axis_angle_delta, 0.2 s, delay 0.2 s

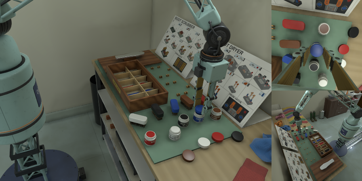R 820 -399 894, 1 0 -100, -1 -100 0, 48. Base. Camera 229 -1028 1525, 32 76 -56, 92 -39 0

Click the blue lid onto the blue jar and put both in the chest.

position: -0.2 0.0 -3.0; rotation: 0.08 0.99 0.12 0.4; gripper: 3.9
base: 0.0 0.0 0.0
